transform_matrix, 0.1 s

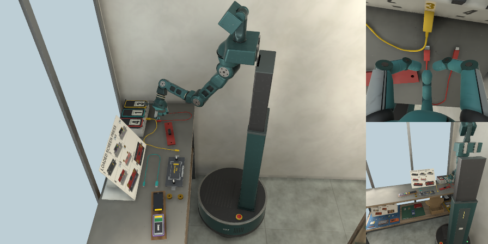R 534 -50 41, 5 2 -100, -21 -98 -3, 15, tips 0 -22 137, 19 11 136, 3 -2 119. Base. Camera -140 1567 1646, 22 -69 -69, -96 -26 -5
matrix: 0.976 -0.211 0.050 0.534 -0.212 -0.977 0.017 -0.050 0.045 -0.027 -0.999 0.041; gripper: 0.015; thumb: 0.000 -0.022 0.137; index: 0.019 0.011 0.136; middle: 0.003 -0.002 0.119
base: 0.000 0.000 0.000

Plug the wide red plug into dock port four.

gripper: 0.018; index: 0.019 0.011 0.137; middle: 0.008 -0.005 0.111
